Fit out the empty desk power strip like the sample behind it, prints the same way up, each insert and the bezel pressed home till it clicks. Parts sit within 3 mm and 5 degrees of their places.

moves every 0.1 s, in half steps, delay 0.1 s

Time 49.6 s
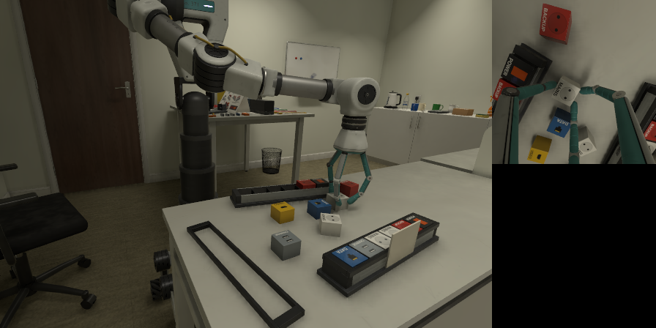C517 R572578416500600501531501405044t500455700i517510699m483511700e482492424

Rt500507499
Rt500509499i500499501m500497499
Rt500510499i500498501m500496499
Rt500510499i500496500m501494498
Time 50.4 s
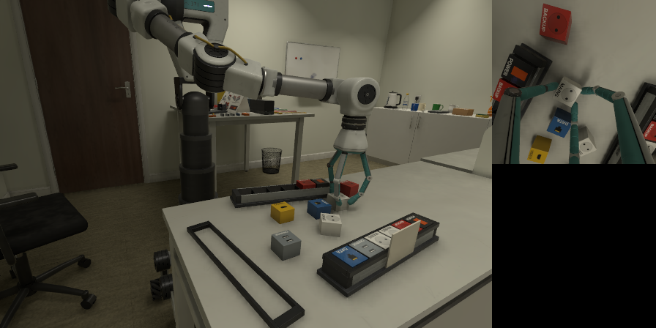C517 R572578416500600501531501405043t500458699i517511700m482511699e482492424

R499436502
R499414502e496476467
R495416501498500499500e491478464
R481432510495500488500
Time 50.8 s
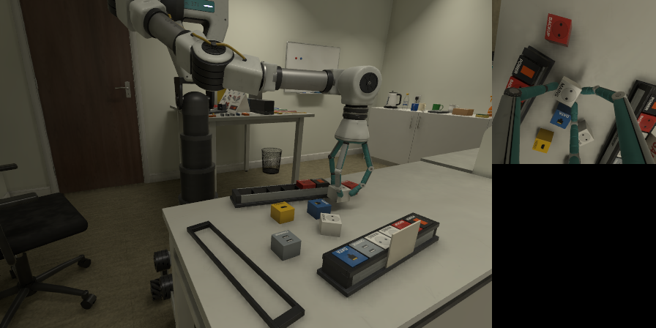C517 R572568416500600500531500405043t500458700i517511700m482511699e480489418

R460450516492502477500
R434470526490502466500
R409482537490504462500
R392494551491504464500
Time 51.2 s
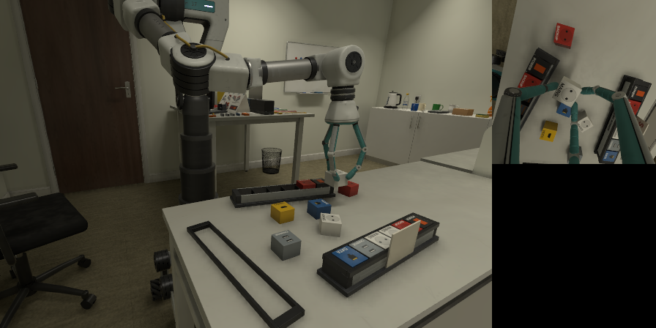C517 R566559419515599495529490405043t500458700i517511700m482511699e460499408

R388498558490504481500e382560480
R403502559492504502500e439534497
R427508555491506527500e511508513
R454514547490508545500e565484524
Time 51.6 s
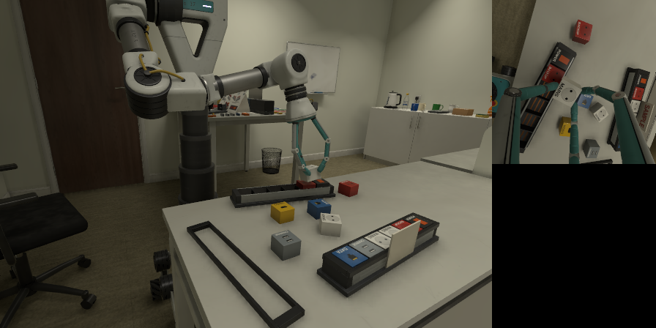C517 R547559427524596488525482405043t500458700i517511700m482511699e446508407

R482516538488506553500e605452522
R498514524488506549500e605440515
R503506511491504532500e569454508
R500502504496502514500
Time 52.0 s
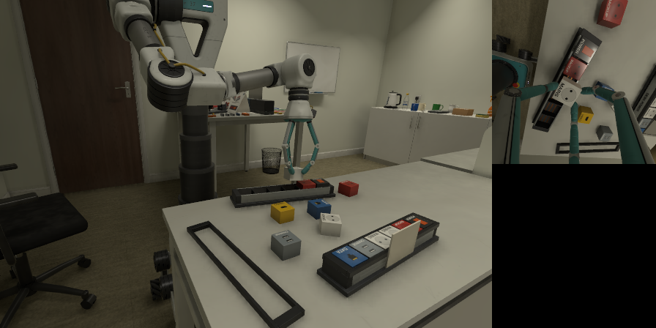C517 R541563433495598481526483405043t500458700i517511700m482511699e463500410

hold
hold
hold
hold
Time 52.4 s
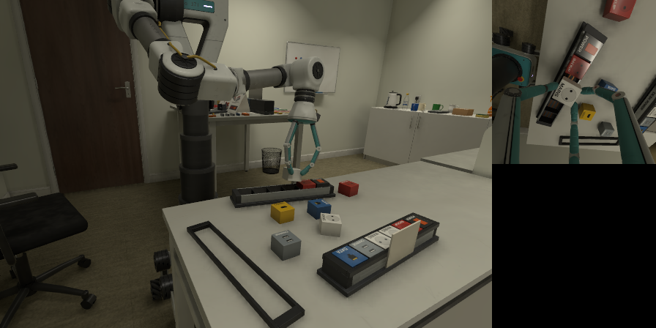C517 R541563433492598480526483405043t500458700i517511700m482511699e463499410

hold
hold
R502508501501498498500e499496495
R502520501499496497500e497492489
R502526501e498488487
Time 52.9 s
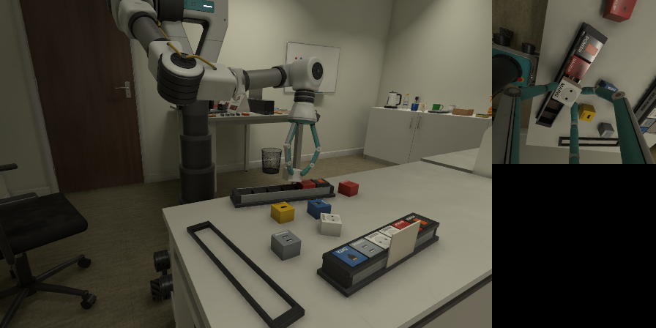C517 R541564433493598480527483405043t500458700i517511700m482511699e463499409

R502526501e499490490
R500518504e500494496
R498512508503500499500e498500499
R502506504511502502500e497500498
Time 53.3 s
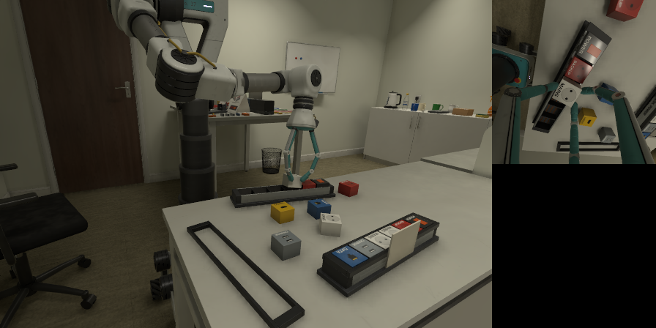C517 R541568433493598480528483405043t500458700i517511700m482511699e463497408

R506506497521502503500
R503508490526500499500
R499510490528500491500
R493512492521500484500
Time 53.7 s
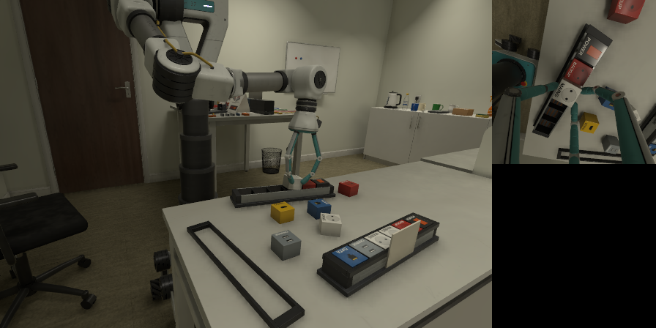C517 R542570432494600494527496404043t500458699i517511700m482511699e459498406

R492514493513500485500
R495516497506500490500
R498518499
R499514502
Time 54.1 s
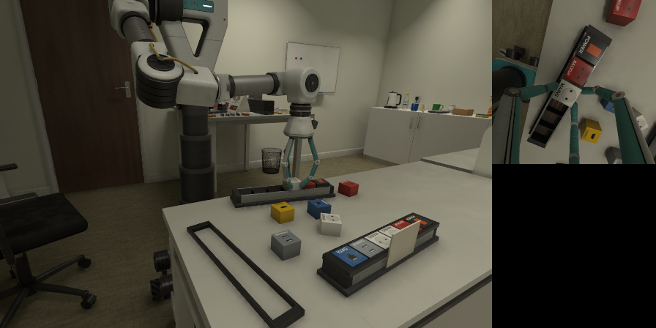C517 R541573432501600500527500404043t500458700i517511700m482511699e453501404

hold
hold
Rt500499500i501498499m501498501
Ri501497499m502497502
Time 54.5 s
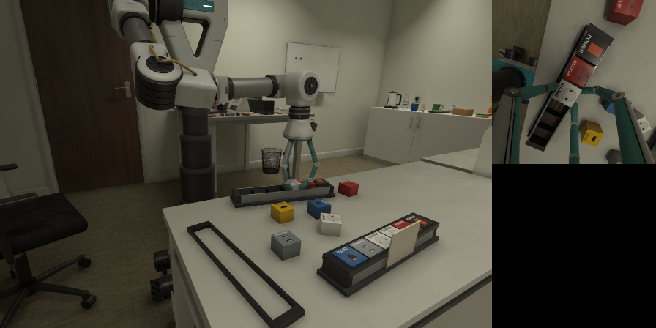C517 R541574432501600500527500404043t500457700i517511700m482511699e452502404

Ri501496499m502496502
Rt500503500i500495499m502496501
Rt500487500m502496500
Rt500479499i499496499m501496499
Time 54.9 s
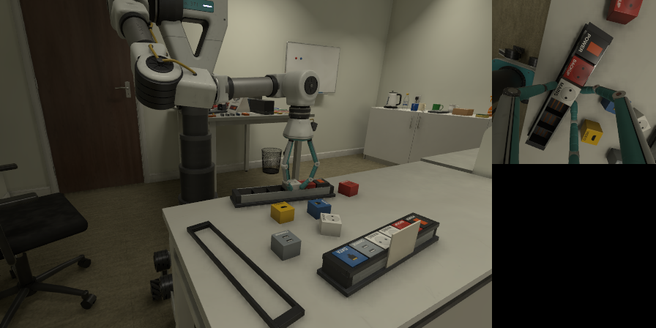C517 R541574431501600500527500404045t500453700i518509699m483509701e452501404

Rt500479499i498496500m501497498
Rt500498500i497498500m500498497
Rt500509500m499499496
Rt500511500i497500500m499499497
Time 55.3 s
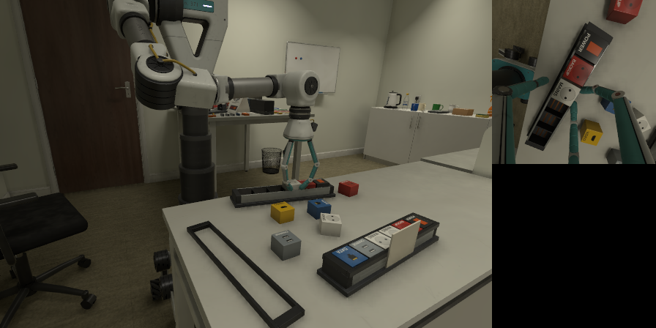C517 R541574431501600500527500404053t500440699i517509700m483509698e452501404

hold
hold
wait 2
R501476503499500502500
R501456503
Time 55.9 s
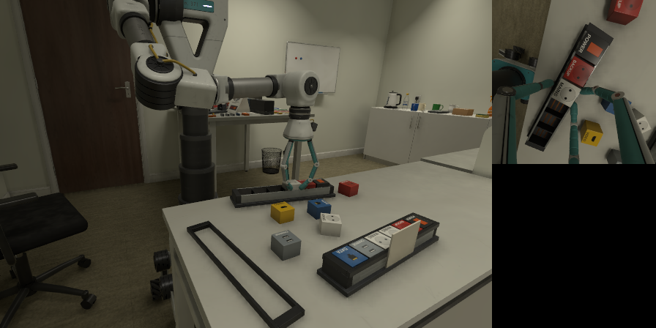C517 R541574431501600500527500404050t500446699i516510700m482510697e452501404

R499452513499500502500t500501500i502499499m501500503
R494468527501500503500m501501505
R491486532i502501500m501501503e506498501
R491498532
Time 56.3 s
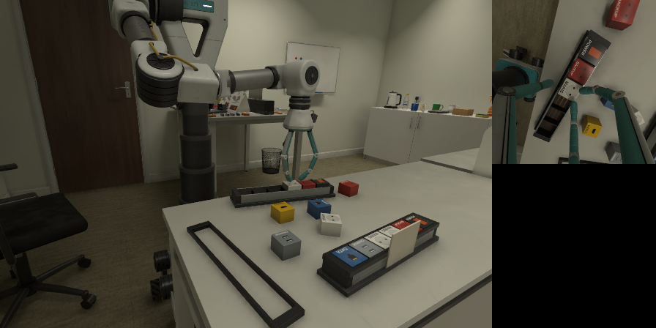C517 R540567435500600500527500404050t500446699i517509699m482510701e454500404

R494510522m500500499
R497518512m500500499
R500526504
R499530502
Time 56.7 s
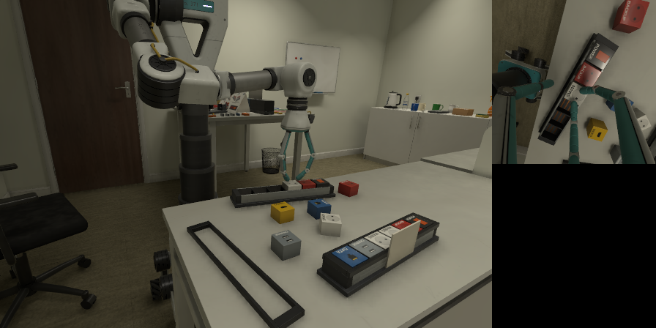C517 R539570437500600500527500404049t500446699i517510699m483510700e454501405

R501536503
R499540502
R499540502i502501502m499502502
Ri504503504m499504505
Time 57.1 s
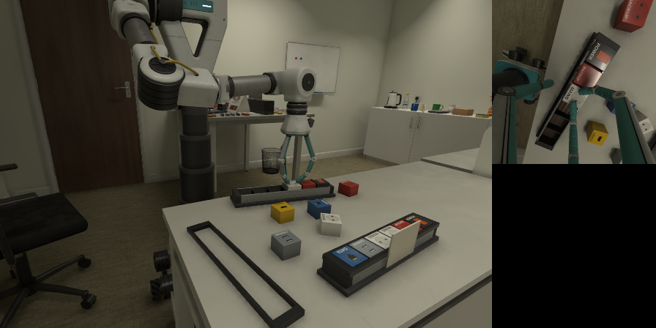C517 R540572437501600499527499404046t500446699i515508697m484507696e454502406

Ri504504505m502504505
Ri503505506m505505505
Rm504506505
R494532503
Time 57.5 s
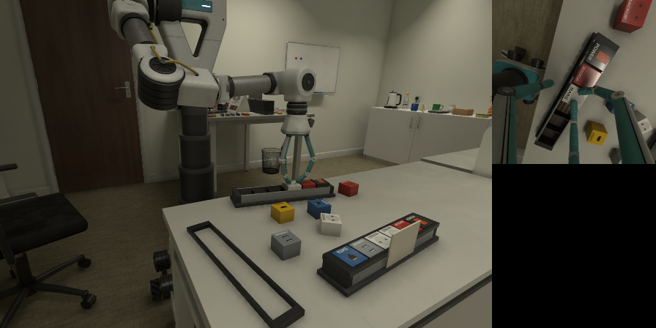C517 R540572437501600499527499404043t500446699i514508698m488508698e454502406

R494506503
R495478501
R496456500i504501500m490500500e500482484
R500438496499498497500i504500497m487497498
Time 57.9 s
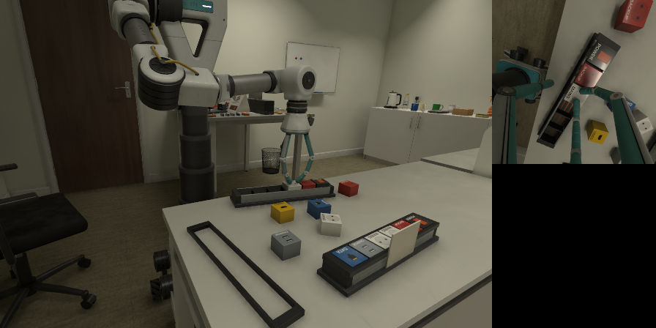C517 R539569437500600500527500404048t500446699i517511702m488512701e454501405

R503446483495488485500i501499497m493498498
R511466460488474472500m500500499
R523484425480452463500i499500500m503500500
R533494399471436462500i499499501e436464440
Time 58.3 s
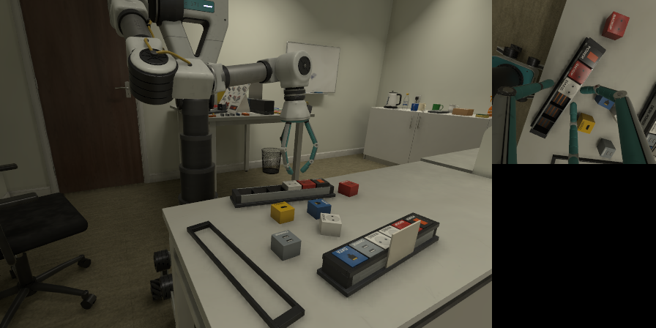C517 R542561430514599495540490409051t500446699i518510699m481510699e448498398

R542498383466426471500e451450441
R547500379463424481500e469442450
R550502378464426495500i499500500e495436460
R551504379466428506500e520432470
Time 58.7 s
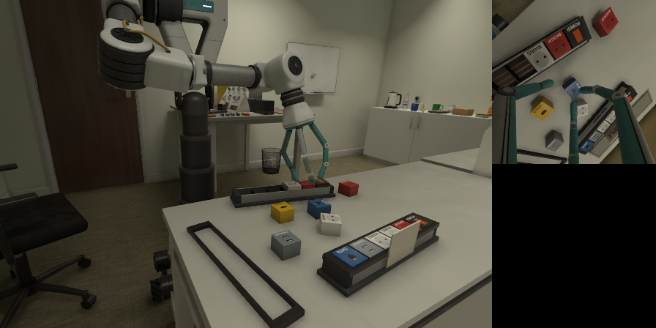C517 R551561407532593485573465441050t500446699i518510700m482510699e442488389

R550506390473434514500e535434479
R544506403479444516500e541442489
R532506433488458514500
R521506456493474512500
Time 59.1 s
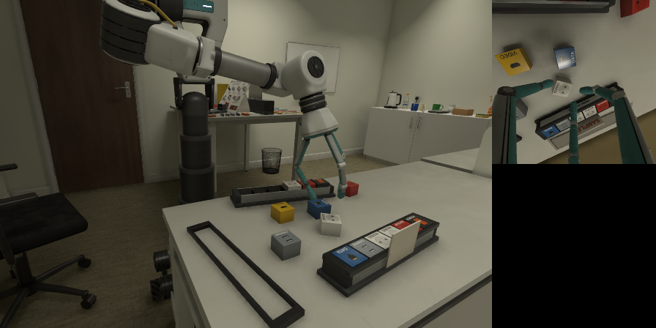C517 R559563389530594484591467476050t500446699i517510700m482510699e448477386

R510504483498486508500
R503502495
hold
hold
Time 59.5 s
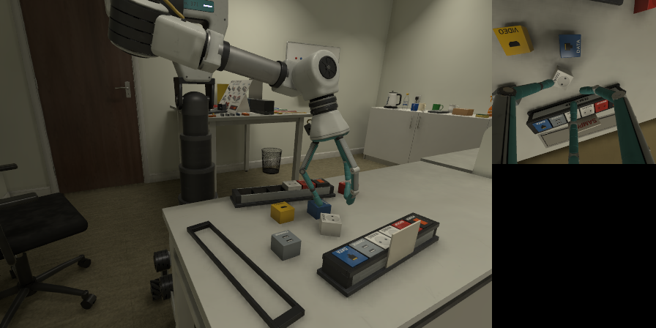C517 R560563386527595485594470482050t500446699i517510700m482509699e451475387

hold
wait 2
R504512498509500517500
R507524495517500531500
R512534495521500540500
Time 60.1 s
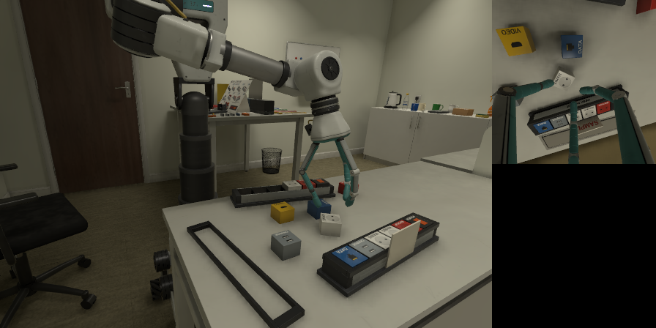C517 R560566386520597489596479481050t500446699i517510700m482509699e456474389

R510540499522500538500
R508540502516500528500
R503538502509500517500
R499534502
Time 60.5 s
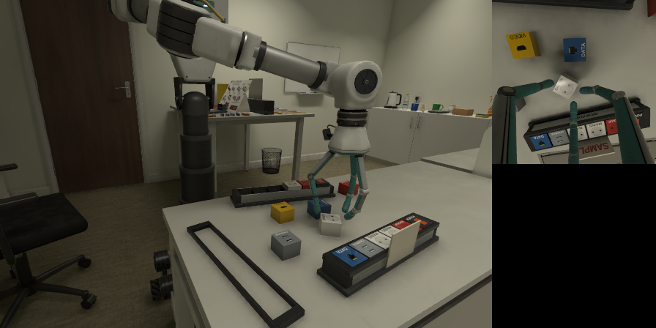C517 R560574386501600500598499480050t500446699i517510700m482509699e472475400

R497528501
R496518502
R496508502
R496502502
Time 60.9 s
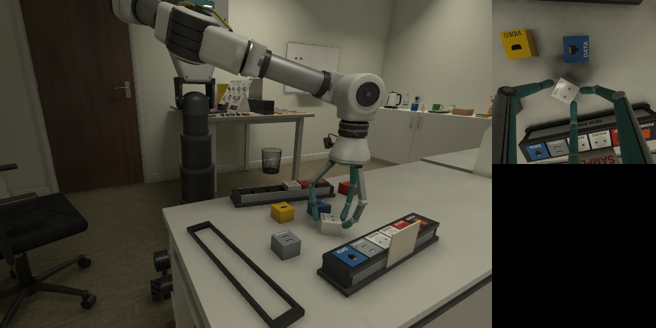C517 R559578386500600500598500480050t500446699i517510700m482509699e473477402

hold
hold
hold
Rt500511501
hold
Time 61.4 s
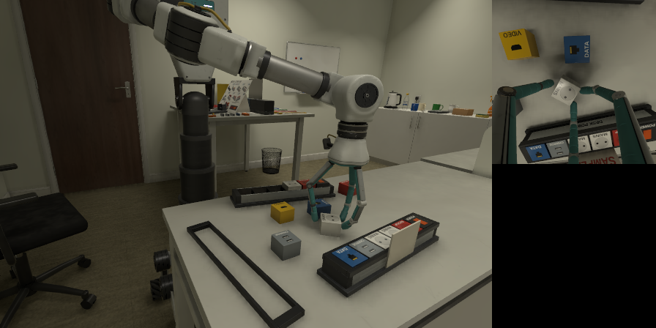C517 R559578386500600500598500480049t500447699i517510700m482509699e472477402

Rt500509500
Rt500506500
Rt500507499m501500501
Rt500509498i500497499m502499501
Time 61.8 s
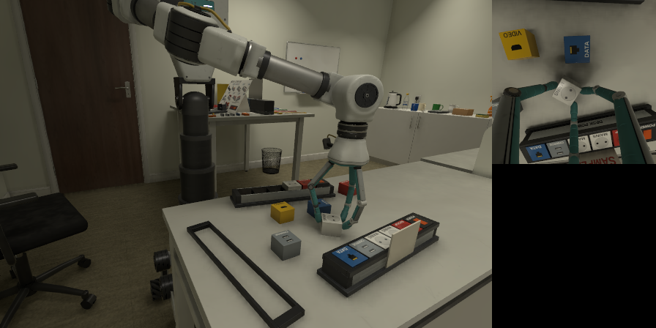C517 R559578386500600500598500480044t500456700i517511700m482511699e472477402

Rt500509497i500496499m502497500
Rt500509498i500494499m502495500
Rt500508499i499492499m502493499
hold
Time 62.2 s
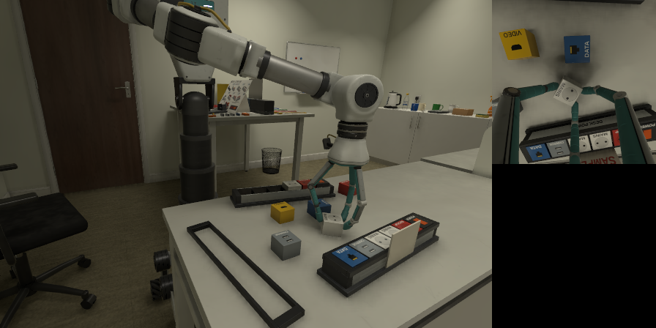C517 R559578386500600500598500480043t500458698i518512700m483512700e472477402

hold
R499468502
R499436502e490466473
R499414502e490454466
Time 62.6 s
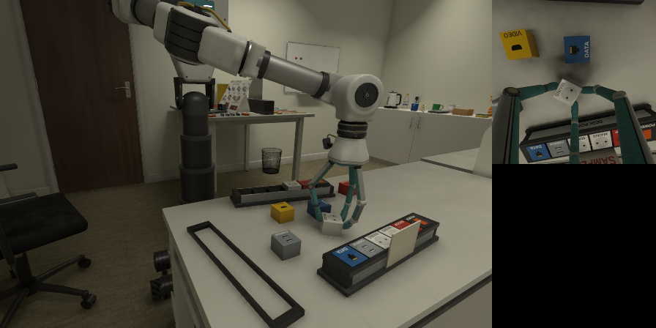C517 R559575386500600500598500480043t500457699i519511700m484511700e471475400

R497416505499502497500
R485432519495510488500
R469448533488520477500
R446466557487536467500
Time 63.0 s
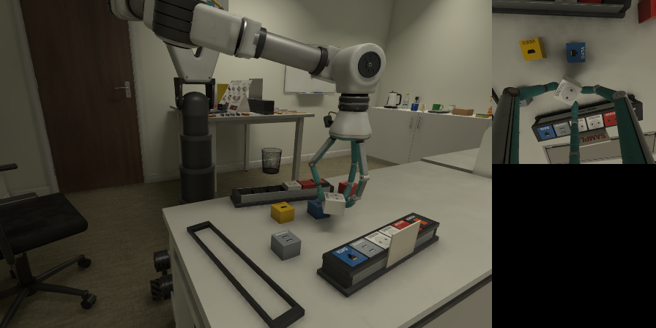C517 R558562387504600497597495476043t500457699i519511700m484511700e462470390

R427482582491552460500
R414494605499566458500
R411498615509572461500e380578491
R418498614516576472500e415578511
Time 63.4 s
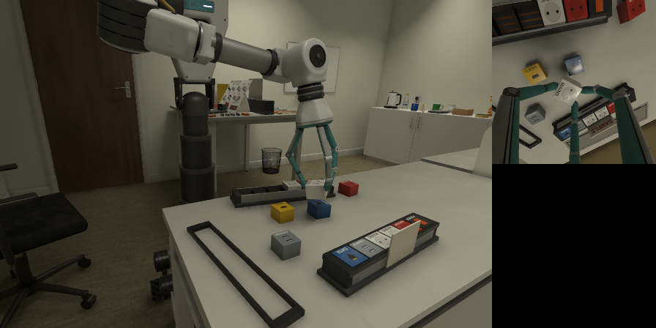C517 R546559401525596487580472447043t500457699i519511700m484511700e439480383

R427500610521578491500e462572526
R442504605520576509500e513562538
R456510597512570528500e561548547
R473514582503558539500
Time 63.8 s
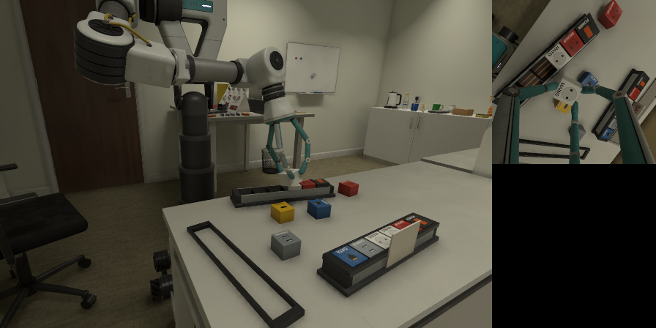C517 R533559420523596485545476414043t500457699i519511700m484511700e438491390

R493516560495542545500e613510556
R504514537493526540500e602488543
R505506519494512527500e563482523
hold
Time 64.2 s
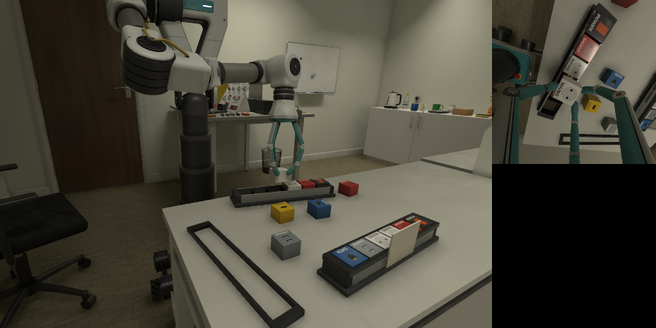C517 R529562430495598481527483405043t500457699i519511700m484511700e455492398

hold
hold
hold
hold
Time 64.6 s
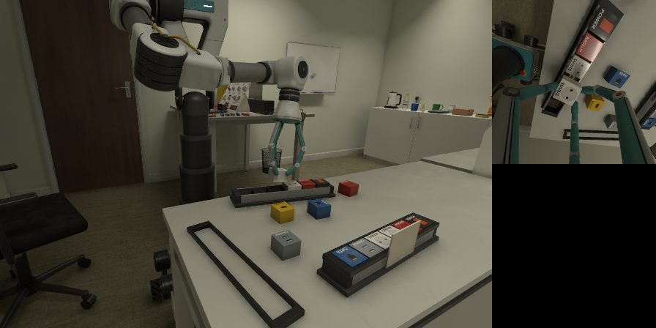C517 R529562430492598480527483405043t500457699i519511700m484511700e456491398

hold
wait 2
R503498502
hold
hold
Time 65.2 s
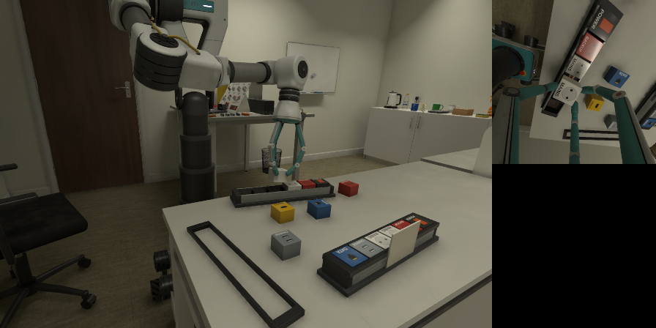C517 R529562430492598480527483405043t500457699i519511700m484511700e456491398

hold
R501510503499502497500
R500522500
R500528500
R499526502498500499500
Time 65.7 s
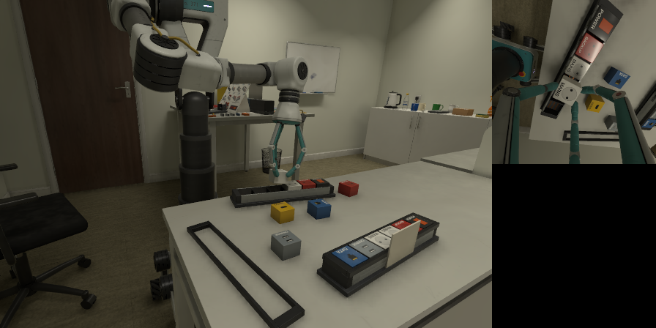C517 R529565429493598480526483405043t500457699i519511700m484511700e455493399

R499520506
R499512509500500500500
R505506503511500502500
R508506498521500503500
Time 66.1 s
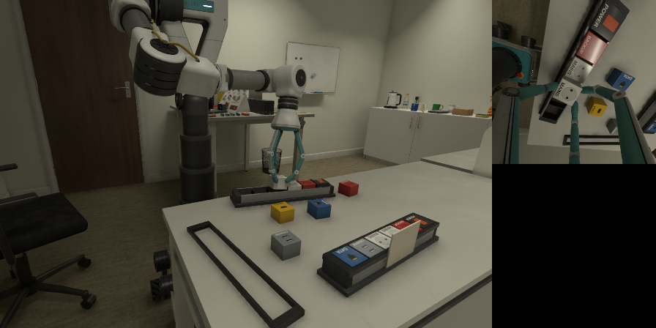C517 R529568430493598480526482405043t500458699i518511700m484512700e455494399

R505508491527500497500
R499510490527500490500
R493514492522500485500
R493516496513500485500
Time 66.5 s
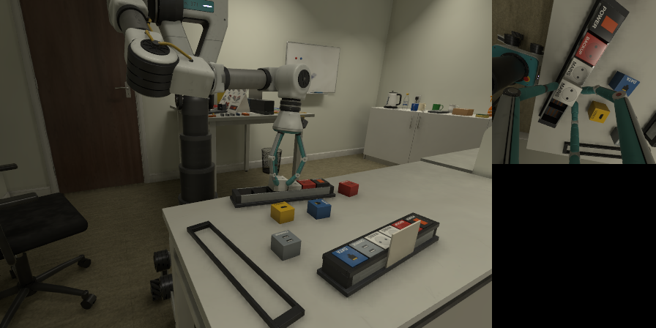C517 R529570429495600495526496403043t500458699i518511700m483512700e447495396

R497520498
R499524502
R501516503501502498500
hold
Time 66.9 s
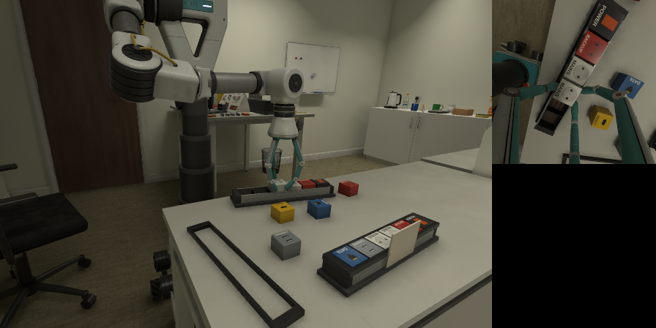C517 R529574428500600499526499403043t500458699i518511700m483511700e443498396

hold
Rt500489501i499499500m499497499
Rt500481500i498498499m498496498
Rt500475499i498498499m497495498
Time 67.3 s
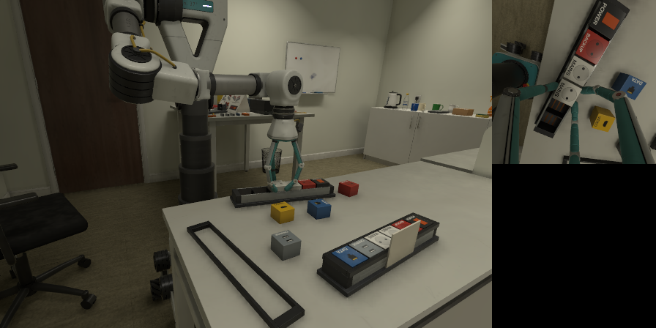C517 R529574428501600499525499403046t500453699i517510700m483511700e443498396

Rt500494499i498497499
Rt500507500m499495499
Rt500513500i500498500m500495500
hold
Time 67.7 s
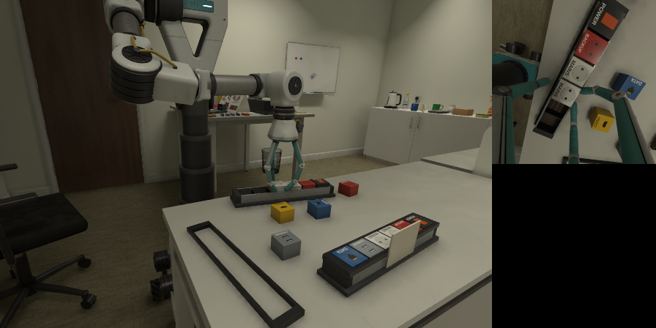C517 R529574428501600499525499403051t500443699i516510699m482510698e443498396

hold
hold
hold
R501474503502496501500e504482489
R500454504501494503500e507474483
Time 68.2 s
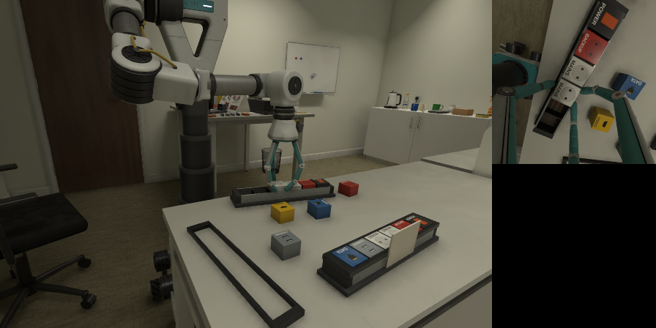C517 R529574428501600499525499403048t500448698i517510699m482510699e443497396

R496452514
R494468527i501501501m503502501
R493486533i501502500
R491498532t500499501m501504501
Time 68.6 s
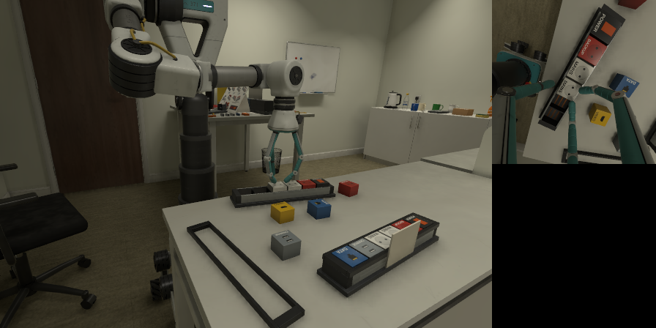C517 R528567431500600500528500404047t500448698i517509700m483509699e444495395

R494510522
R498518511t500499501m499500500
R500526504
R501530503
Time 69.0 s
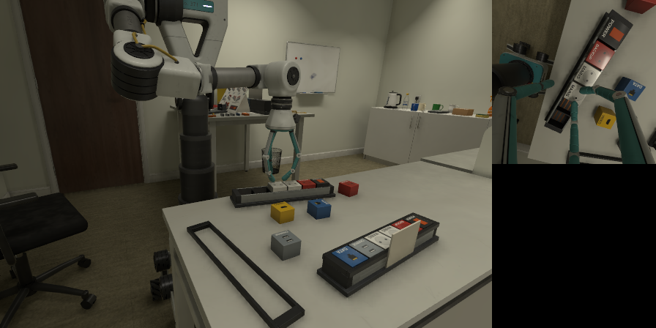C517 R527569434500600500528500404049t500447700i518510699m483511700e444497396

R499534502
R499540502
R498540503502500501500i500501502
Ri500503504m502502504
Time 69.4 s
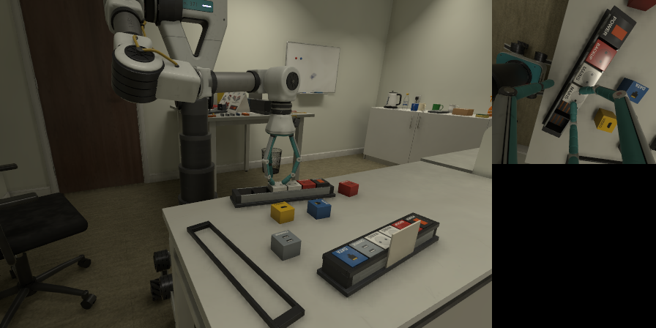C517 R528572434501600499528499404049t500447700i517509698m482509697e444498397

Ri499504505m506503505
Ri497504505m511503504
R495538504i498505505m514504504
R495534504
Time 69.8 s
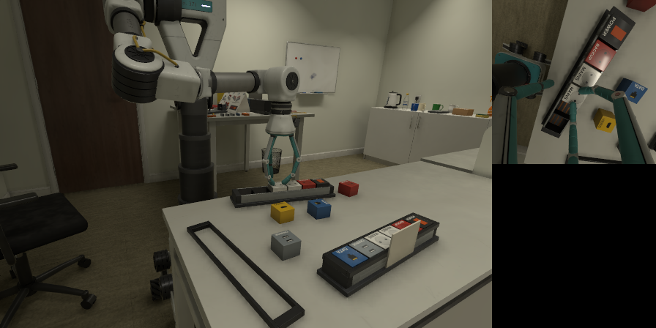C517 R528571434501600498528498404048t500447700i516508699m481508699e445498397

R495510504e492498493
R498482503
R499458502
R499440497501498498500i502499496m490497497
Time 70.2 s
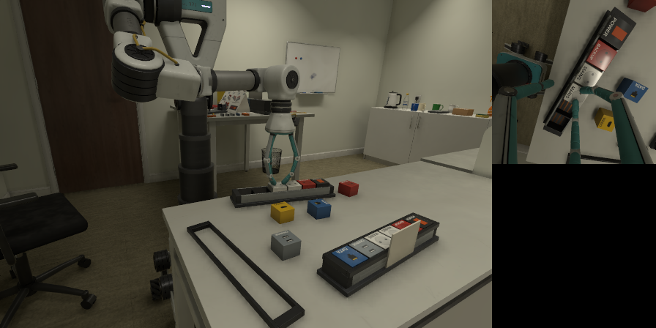C517 R527570434500600500528500404045t500447700i515513703m493513702e445496396

R494446478496498486500i503497496m488497498
R491466451490496473500
R490484413483494465500
R491494384478492462500m500501500e389482461
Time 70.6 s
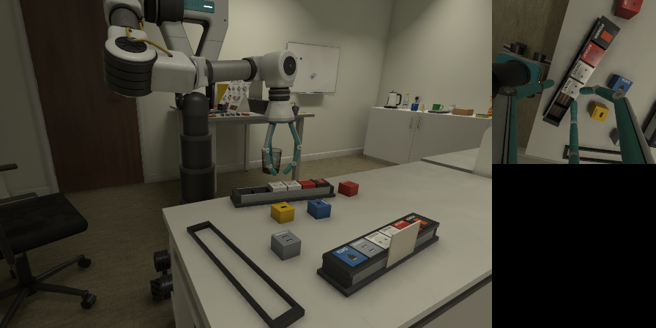C517 R527561428510599496529493405049t500447700i517510699m483509700e435494390

R492498366477490468500e398476464
R496500359476490477500e416472470
R499500358479490488500e443468474
R502500358483492497500e463462476
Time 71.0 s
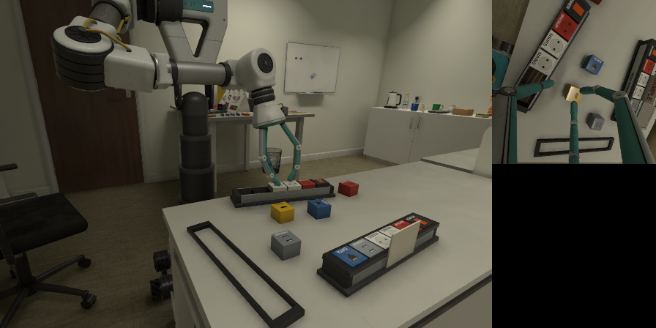C517 R527561406527595485531477408049t500447700i517510699m483510700e422490385

R502500358486492504500e481458477
R503502359489492507500e493460480
R501506371492492509500e503464483
R501508390497494510500
